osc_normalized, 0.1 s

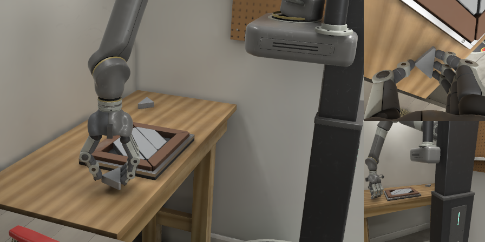R 430 398 50, 0 0 -100, -89 -47 0, 45, tips 0 -36 176, 30 33 178, 0 33 178, -30 33 178. Camera -153 1428 639, 33 -87 -35, -93 -36 3

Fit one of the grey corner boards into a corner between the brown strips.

[0.000, 0.002, 0.061, 0.000, 0.000, 0.000, 0.60, 0.000, 0.000, 0.000, 0.000, -0.006, 0.000, 0.000, -0.011, -0.001, 0.000, 0.000, 0.000]
